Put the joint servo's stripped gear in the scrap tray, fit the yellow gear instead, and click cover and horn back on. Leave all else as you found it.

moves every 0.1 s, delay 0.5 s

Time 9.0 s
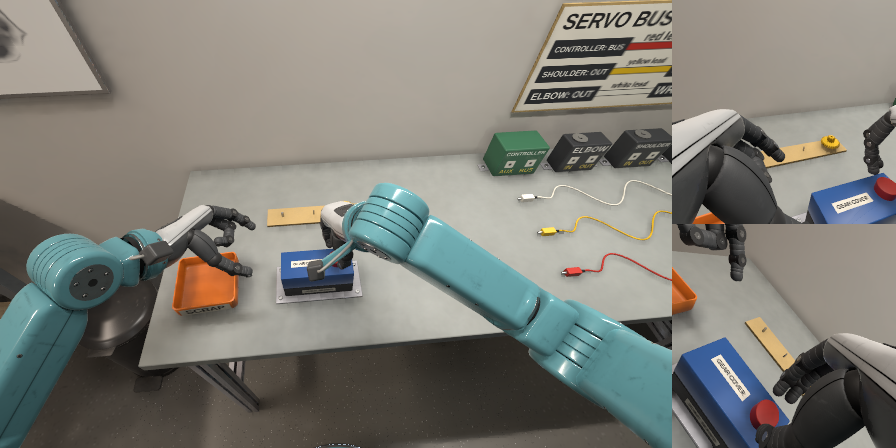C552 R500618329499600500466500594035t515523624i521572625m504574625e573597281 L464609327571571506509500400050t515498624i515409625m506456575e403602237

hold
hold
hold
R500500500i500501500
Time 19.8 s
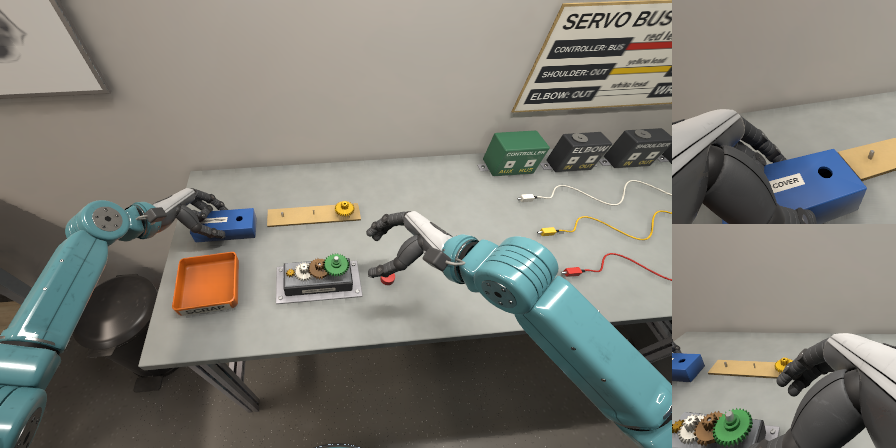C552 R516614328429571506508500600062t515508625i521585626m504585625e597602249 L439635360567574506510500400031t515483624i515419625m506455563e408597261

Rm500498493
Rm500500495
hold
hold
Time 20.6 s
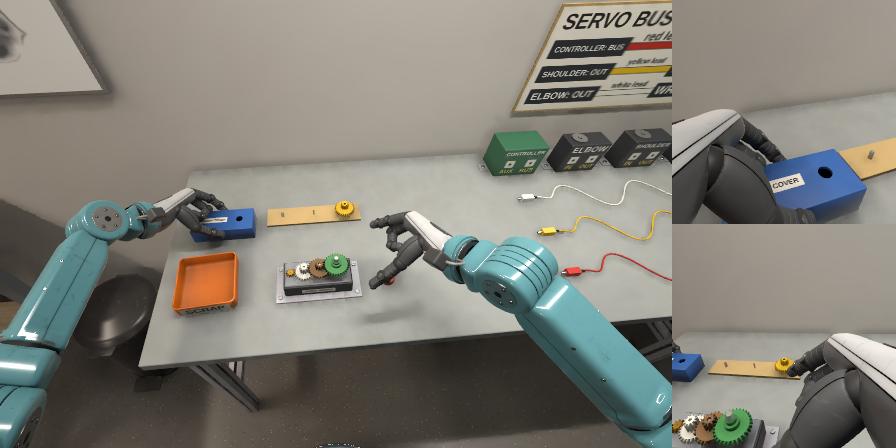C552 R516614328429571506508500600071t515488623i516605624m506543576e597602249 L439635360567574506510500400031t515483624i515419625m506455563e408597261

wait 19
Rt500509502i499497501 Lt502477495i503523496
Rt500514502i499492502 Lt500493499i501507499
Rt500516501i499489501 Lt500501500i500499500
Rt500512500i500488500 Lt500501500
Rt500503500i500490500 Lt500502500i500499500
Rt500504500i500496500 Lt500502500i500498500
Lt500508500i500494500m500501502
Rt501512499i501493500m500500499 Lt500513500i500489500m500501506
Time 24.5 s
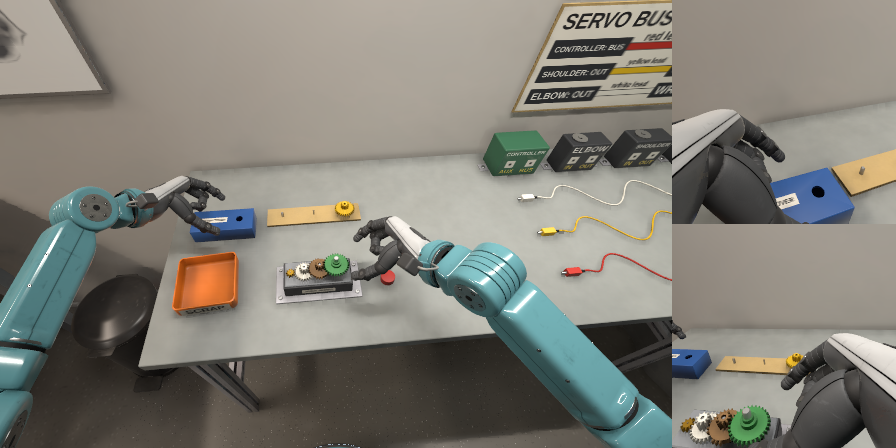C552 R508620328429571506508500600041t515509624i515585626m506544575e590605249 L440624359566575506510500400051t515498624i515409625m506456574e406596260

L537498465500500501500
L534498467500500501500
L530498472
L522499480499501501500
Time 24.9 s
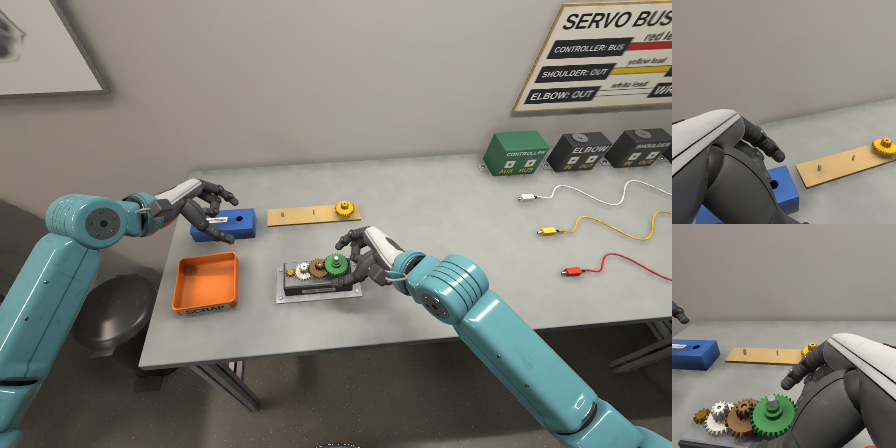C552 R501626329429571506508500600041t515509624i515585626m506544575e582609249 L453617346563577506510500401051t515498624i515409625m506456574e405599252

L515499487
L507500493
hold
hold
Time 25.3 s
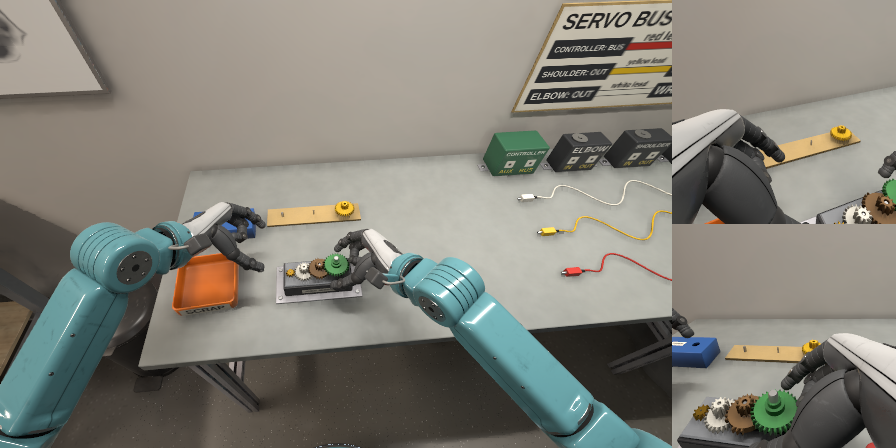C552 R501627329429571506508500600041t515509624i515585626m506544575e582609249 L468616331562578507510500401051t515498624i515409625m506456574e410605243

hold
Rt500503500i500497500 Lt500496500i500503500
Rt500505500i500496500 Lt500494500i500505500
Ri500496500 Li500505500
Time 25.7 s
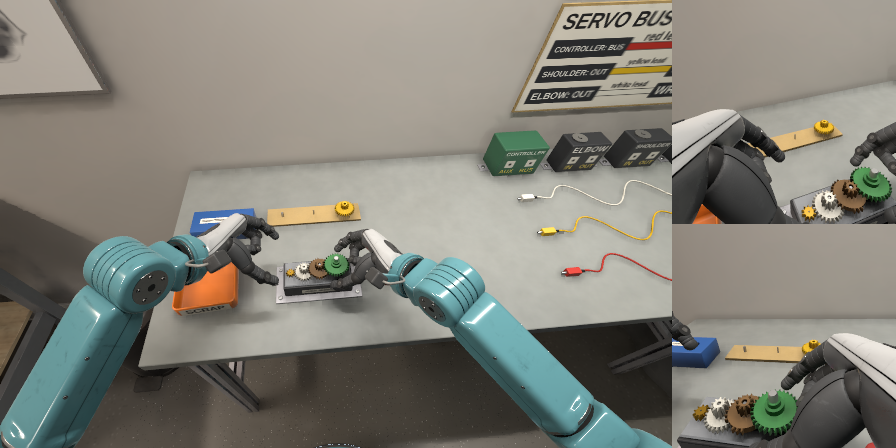C552 R501627329429571506508500600041t515509624i515585626m506544575e582609249 L473616326561579506510500400051t515498624i515409625m506456574e413607240

Rt500504500i500495500 Lt500495500i500505500
Rt500503500i500495500
Rt500503500i500495500 Lt501490500i501509500m500500498
Rt500503500i500499500 Lt500498500i500503500m500500501
Rt500504500 Li500499500m500500501
Rt500504500 Lt500503500m500500501
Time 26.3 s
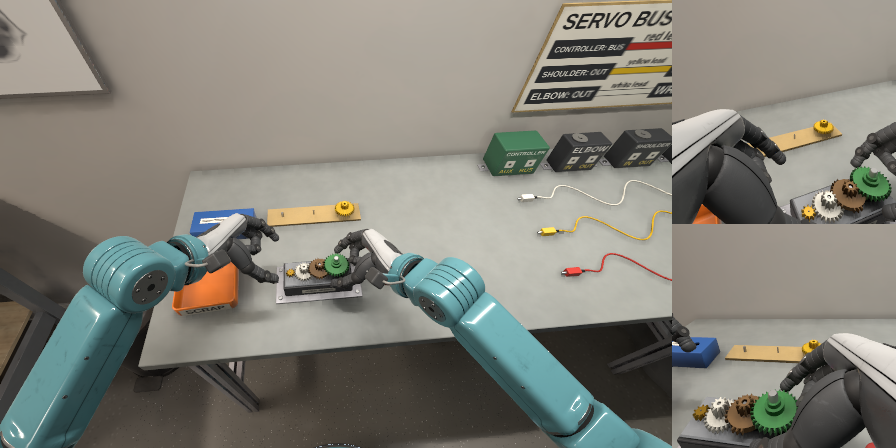C552 R501627329429571506508500600035t515512624i515582626m506544575e582609249 L473616326561579506510500400044t515493624i515413625m506456574e413607240

Rt500504500 Lt500502500
Rt500499500i500499500
Rt500506499i501491499m500500498
R500498500t501513498i502484498m500500497
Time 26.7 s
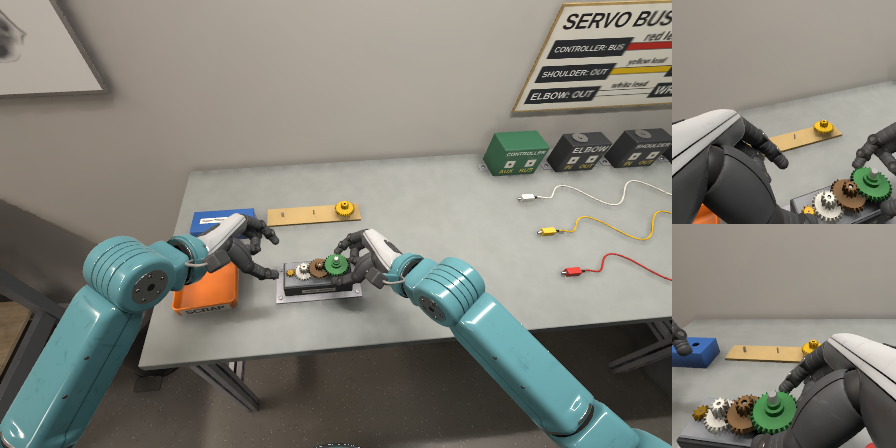C552 R501627329429571506508500600030t515516624i515578626m506544575e582609249 L473616326561579506510500400033t515486624i515420625m506456573e413607240

R500493500t501519496i502481496m500500497
R500486500m500500497
R500481500t501519496i501481496m500500497
R503478500m500500497
R517476499t502519496m500500497
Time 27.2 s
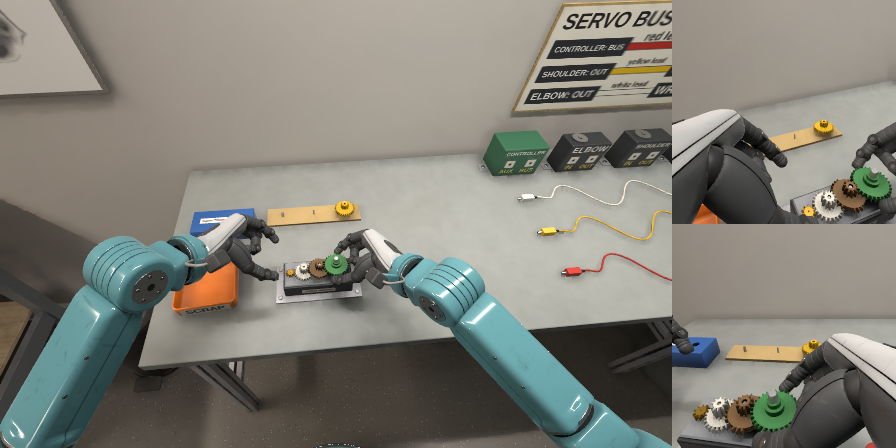C552 R501627329429571506508500600028t515518624i515578626m506544574e582609248 L473616326561579506510500400038t515489624i515417625m506456574e413607240

R533478498m500500497e532487502 L502501500
R542484497 L510503501
R542490497m500500497 L518507502
R532494497 L527511503
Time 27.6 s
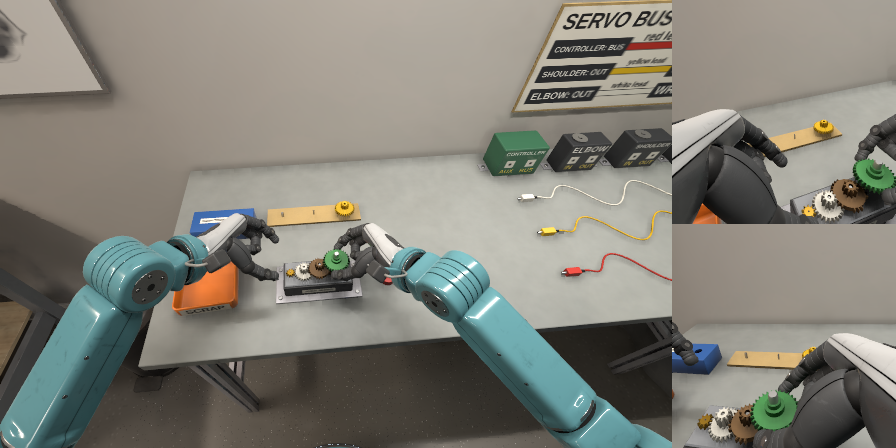C552 R501622329430571506508500600025t515520624i515576625m506544570e582609250 L473616326561579506509500400038t515490624i515417625m506456574e413607240

R521497498 L533513503
R510499500t501519496m500501498 L529514503
L520514502
R500500500 L513515501
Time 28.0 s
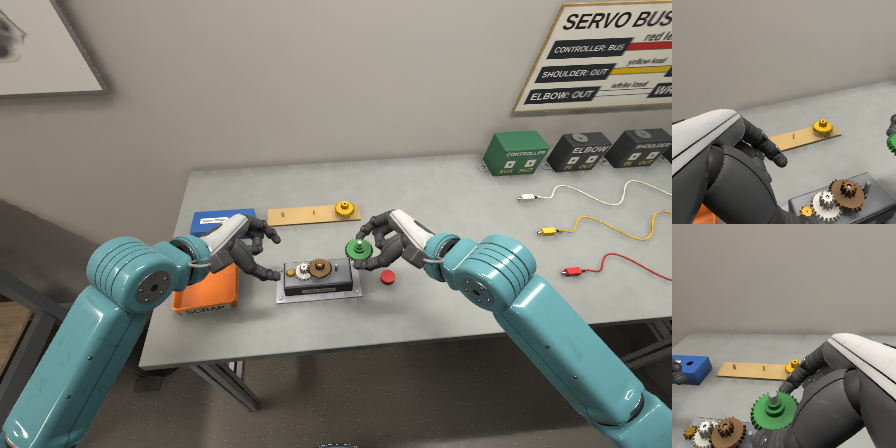C552 R513614328430571506508500600025t515520624i514576625m506544567e593604250 L475616327561579505509500400038t515490624i515417625m506456574e414607241

L509515501
L507514501e501501498
L504511500e497500499
L501506500e497499500
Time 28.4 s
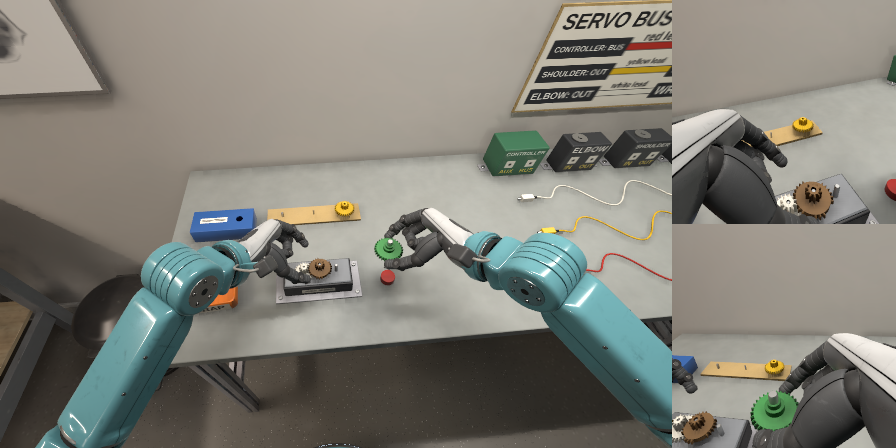C552 R523612327429571506508500600025t515520624i514576625m506544564e602599247 L487622328561579505509499400038t515490624i515417625m506456574e423610242

L500502500e498500499
hold
hold
Lt500496500i500503500
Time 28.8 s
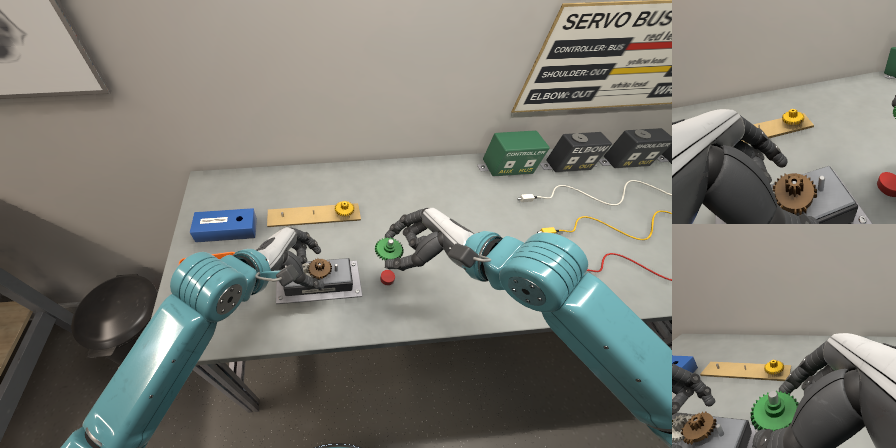C552 R523612327429571506508500600026t515520624i514576625m506545563e602599247 L491628328561579505509500400038t515490624i515417625m506456574e426610241

Lt500495500i500505500
Lt500495500i500505500
Lt500496500i500505500
Lt500496500i500505500
Li500505500
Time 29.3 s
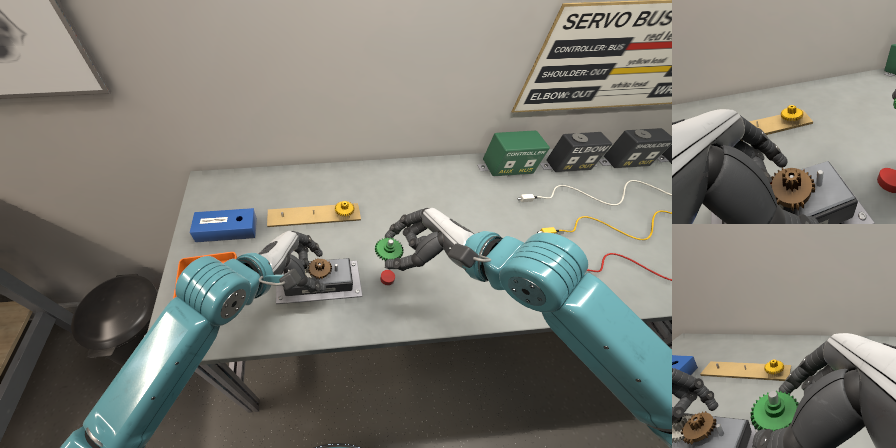C552 R523612327429571506508500600026t515520624i514576625m506545563e602599247 L492630328561579506509500400038t515490624i515417625m506456574e426610241

Lt500496500i500505500
Lt500496500i500499500
Lt500496500i500499500
Lt500498499i500505499
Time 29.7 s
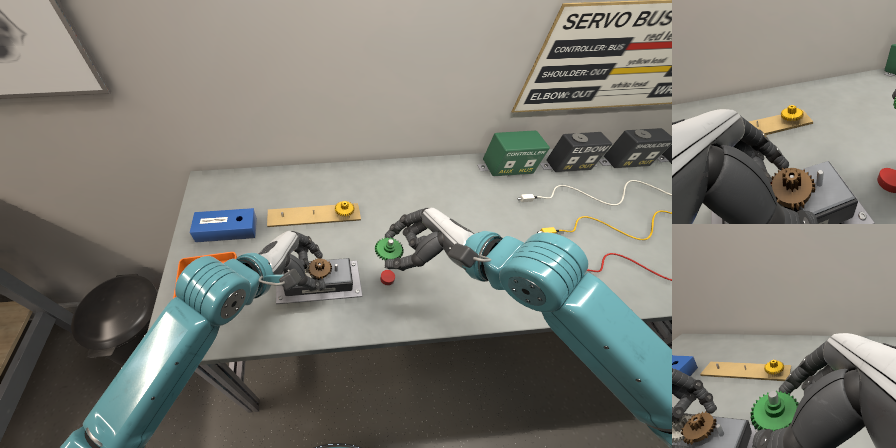C552 R523612327429571506508500600026t515520624i514576625m506545563e602599247 L492629328561579506510500400030t515485624i515422625m506456574e426610241

Rt500519496 Lt500492498i501512498m500500498
Lt501487497i502517497m500500497
Lt501485497i502516497m500500497
Lm500500497
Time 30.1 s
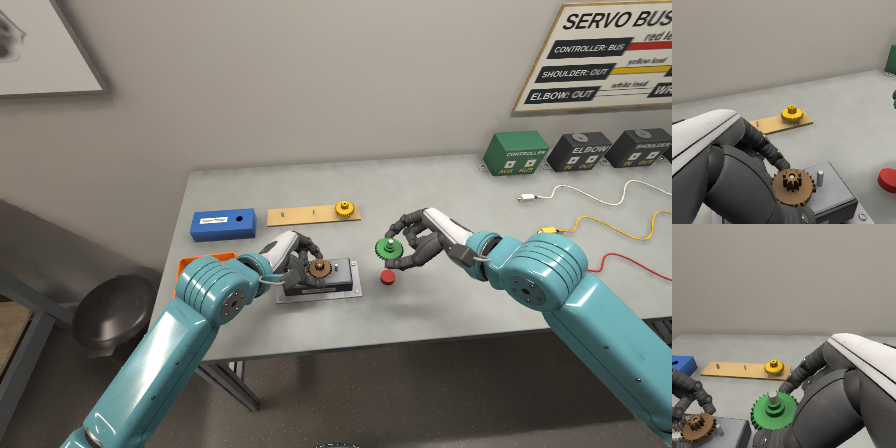C552 R523612327429571506508500600026t515520624i514576625m506545563e602599247 L492629328561579506510500400025t515481624i515425626m506456574e426610241

L499498500t501485497m500500497
L499492500i501515497m500500497
L500484500501501500500m500500497
L500479500
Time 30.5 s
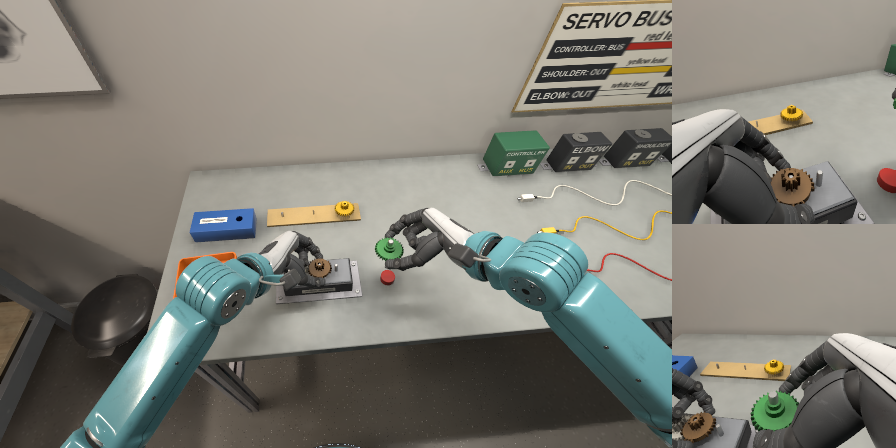C552 R523612327429571506508500600026t514520624i514576625m506545563e602599247 L492630328561579506509500400022t515479624i515427625m506456572e426610241

L496478500500501500500t501488498i501512498m500500497
L484479500500502500500t501493499i501507499m500500497
L469483499500504500500t501494499i501506499m500500497
L456492498499504500500t500494499m500499498
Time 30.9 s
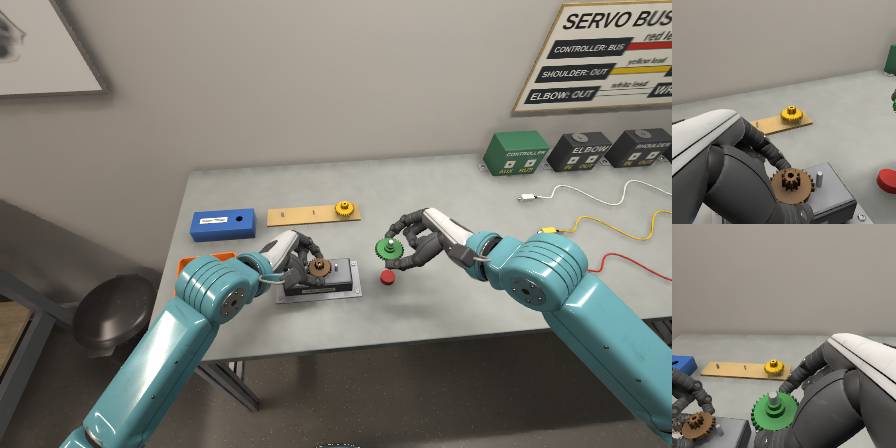C552 R523612327429571506508500600026t514520624i514576625m506545563e602599247 L492628328561579505509500400021t515478624i516428625m506456569e426610242

L449500498500503500500
L446503497500503500500
L446503497500504500500
L446503498500504500500
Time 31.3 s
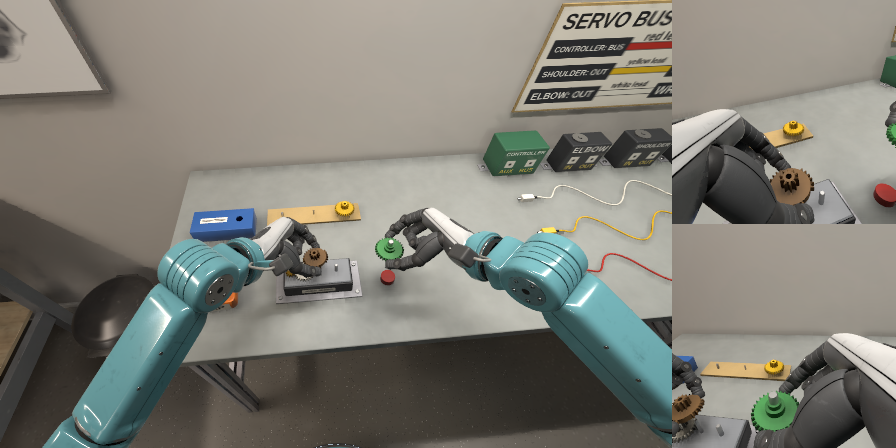C552 R523612327429571506508500600026t514520624i514576625m506545563e602599247 L489619328561579505507501400022t515479624i515428625m506456565e423609245

L447506498500503500500t500493499i500507499
L453512499500502500500t501491499i501509499
L462518499500502500500t501490498i501510498
L477519499t501488498i501512498
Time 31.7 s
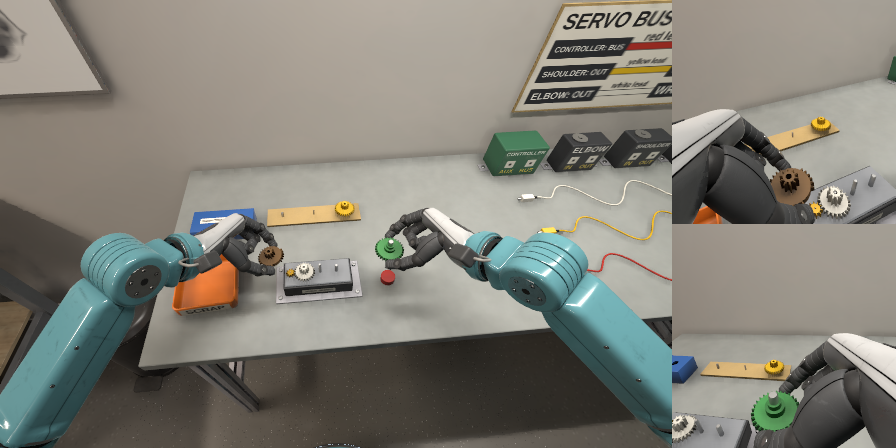C552 R523612327429571506508500600026t514520624i514576625m506545563e602599247 L468618327561579502502500400023t515479624i515427625m506455563e406604241

L489517499t501486497i501513497
L497510500t501485497i502515497
Lt500490498i501510498m500500499
Lt500494499i500506499
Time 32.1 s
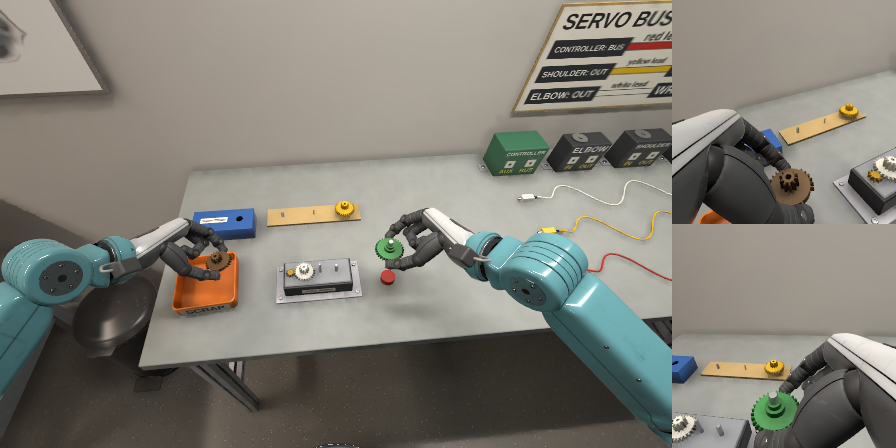C552 R523612327429571506508500600026t514520624i514576625m506545563e602599247 L447621326561579499498500400023t515479624i515428625m506455563e392595235

L500500500i500506499
L500502500i501506499m500500501
L500509500
L500517500
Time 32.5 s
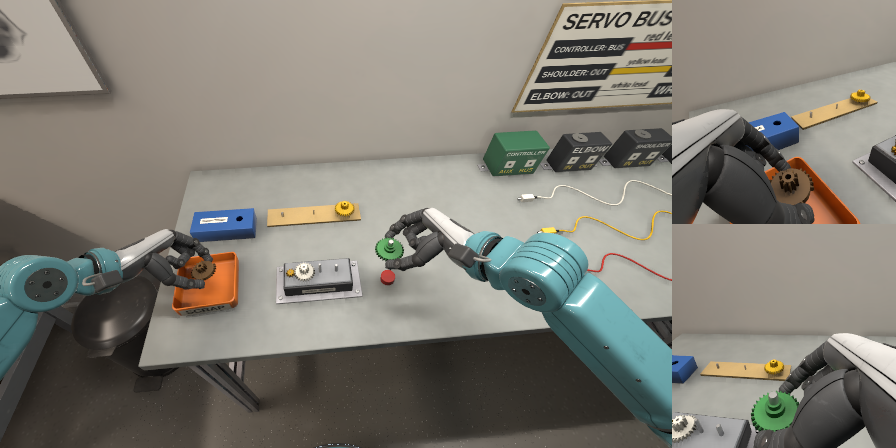C552 R523612327429571506508500600026t514520624i514576625m506545563e602599247 L440627326561579498496501400022t515479624i515428625m506455563e390594233

L500521500
L500521500
L500516500
L500510500
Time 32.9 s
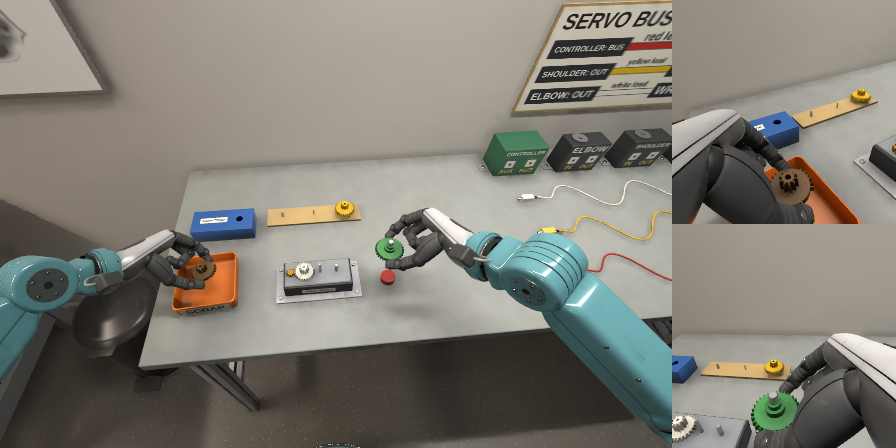C552 R523612327429571506508500600026t514520624i514576625m506545563e602599247 L440628326561579498497500400023t515479624i515427625m506455563e390594233

L500505500
hold
hold
hold
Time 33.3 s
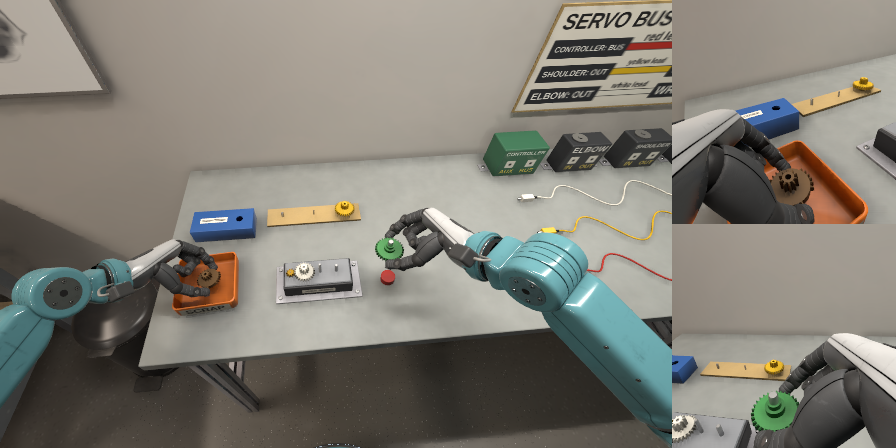C552 R523612327429571506508500600026t514520624i514576625m506545563e602599247 L440636326561579498496500400023t515479624i515427625m506455563e393596232

hold
Lt500496499i500505499
Lt500499500i500501500
Lt500501500i500499500
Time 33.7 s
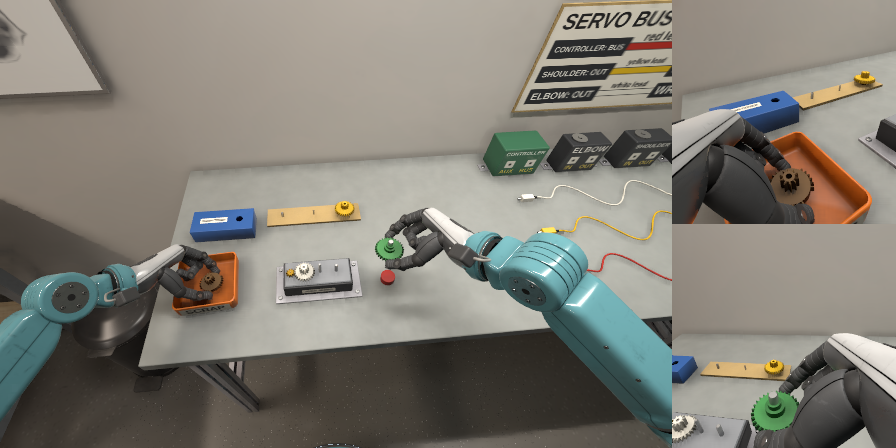C552 R523612327429571506508500600026t514520624i514576625m506545563e602599247 L440638326561579498497501400023t515479624i515427625m506455563e393597232

Lt500501500i500498500
Lt500502500i500498500
Lt500503500i500498500
Lt500505500i500495500m500501502
Li500496500m500501506
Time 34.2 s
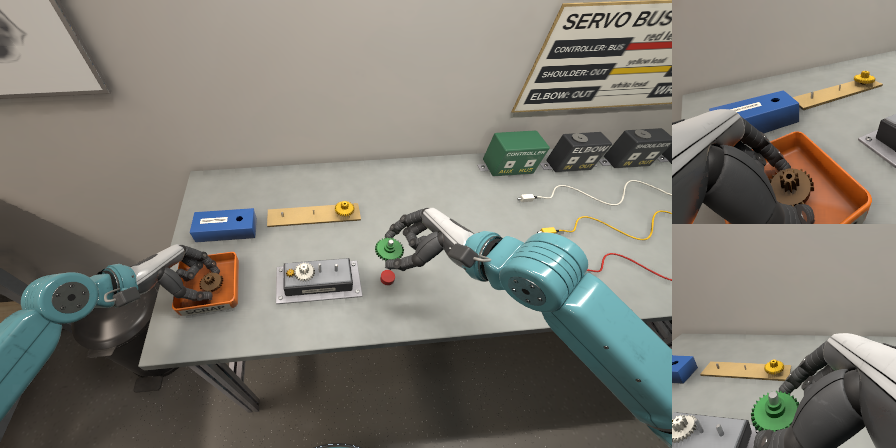C552 R523612327429571506508500600026t514520624i514576625m506545563e602599247 L440638326561579498497500400023t515480624i515427625m506455563e393597232

hold
Lm500500506
L500497500m500500505
L500488500m500500504
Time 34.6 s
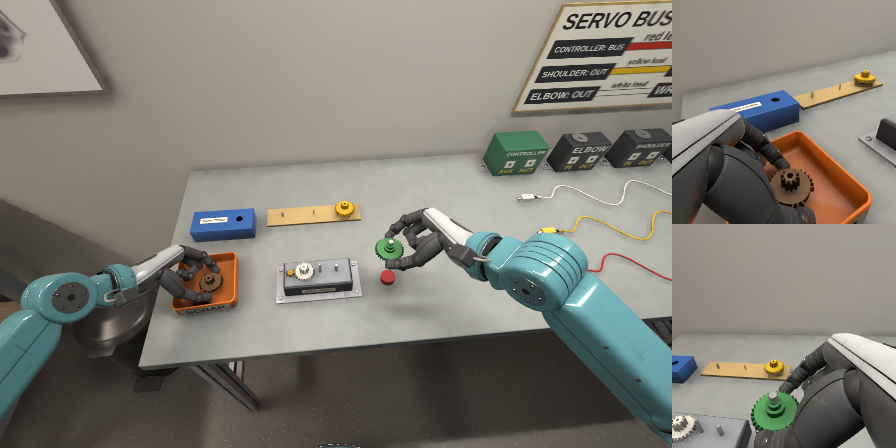C552 R523612327429571506508500600026t514520624i514576625m506545563e602599247 L440639326561579498497500400027t515482624i515424626m506455564e393597232

L501476501500499500500
L505463504500498500500m500500501
L511459509500498500500m500500501
L523469519499498500500
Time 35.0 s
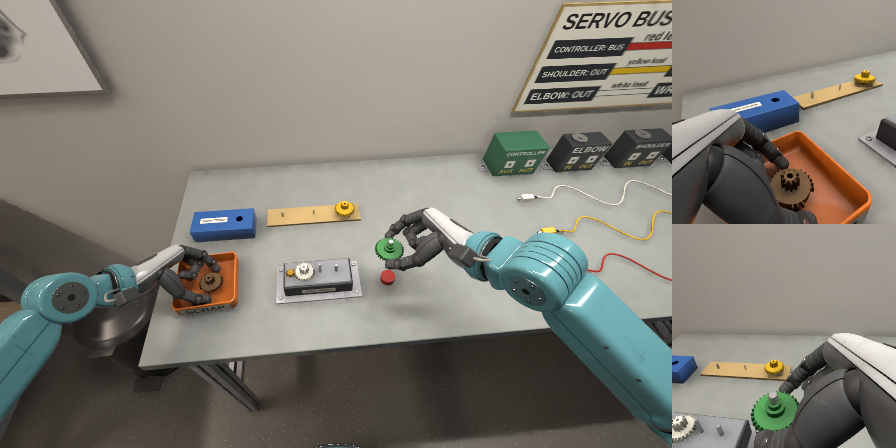C552 R523612327429571506508500600026t514520624i514576625m506545563e602599247 L440638326561579498497500400032t515486624i515421625m506456571e393597232

Rt503519496 L534483528499497499500
L539493533500497499500
L540498533501498500500
L540500533500498500500
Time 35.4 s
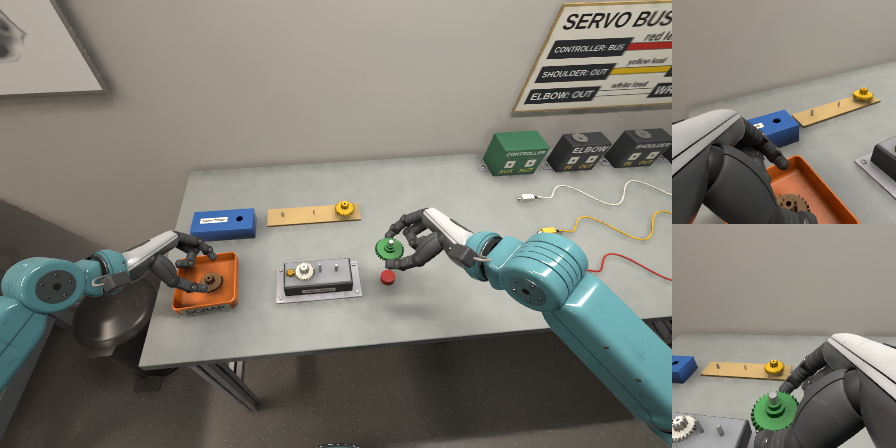C552 R523612327429571506508500600026t514520624i514576625m506545563e602599247 L441627327561579499498500400032t515486624i515421625m506457574e391595233

L541500533500498500500
L541501533501498500500
L540502533501497500500
L540506532500497500500
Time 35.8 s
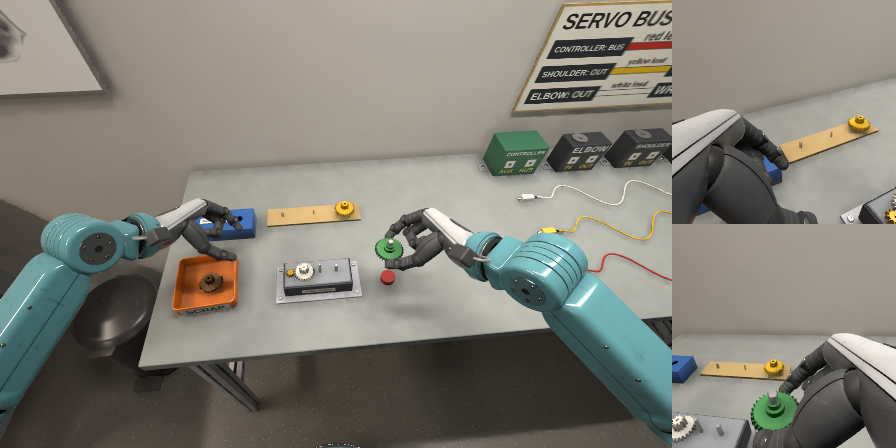C552 R523612327430571506508500600026t515520624i514576625m506545563e602599247 L456620339562579501502500400032t515486624i515421625m506457574e399598246

L539510532e528488531
Rt500519496 L536513530501498501500e519482530
L530514526501497500500e521484524
L522512518
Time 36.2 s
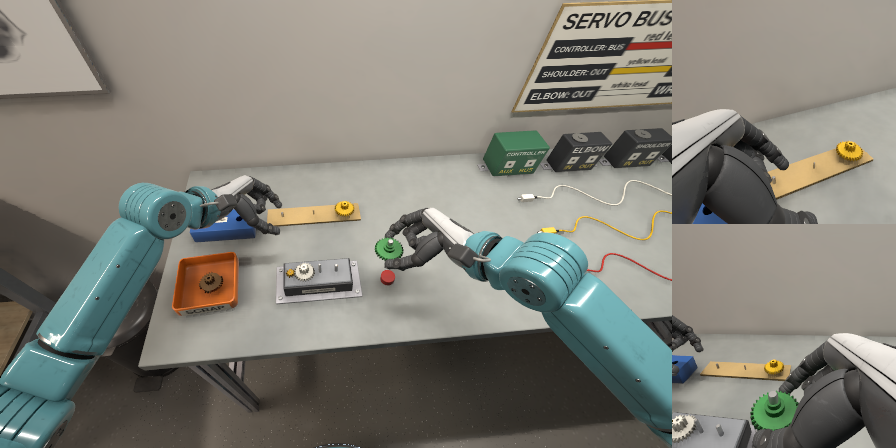C552 R523612327430571506508500600026t516520624i514576625m506545563e602599247 L473620353562579503505500400032t515486624i515421625m506457574e414600261

L514509511
L506505506500499500500
hold
hold
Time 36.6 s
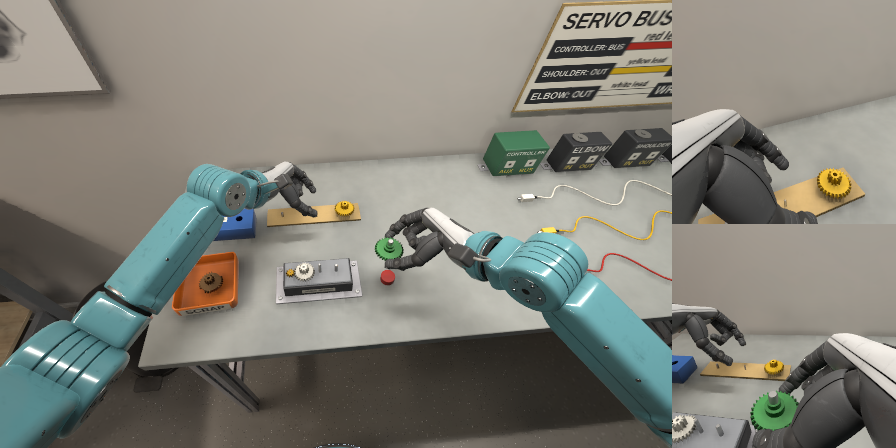C552 R523612327430571506508500600026t515520624i514576625m506545563e602599247 L489624367561579504507500400032t515486624i515421625m506457574e426595274

hold
hold
hold
L499501500
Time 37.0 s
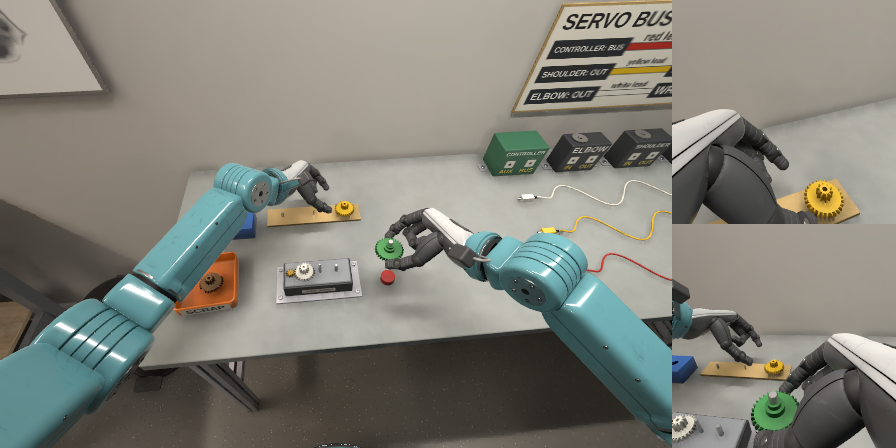C552 R523612327429571506508500600026t514520624i514576625m506545563e602599247 L494628371562579505509499400032t515486624i515421625m506457574e433592279

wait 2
L501501500
L509506501t500504500i500496500
L517512502
L521517502500501501500
L519518502
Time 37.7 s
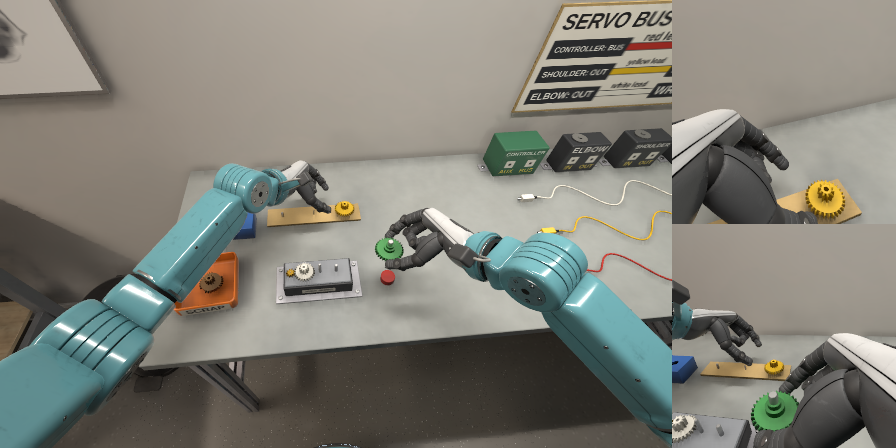C552 R523612327429571506508500600026t514520624i514576625m506545563e602599247 L494628371562579505509500400032t515486624i515421625m506457574e433592279

L514517502e512495505
L508514501e504495505
L502508501e500497503
L500503500e500499501
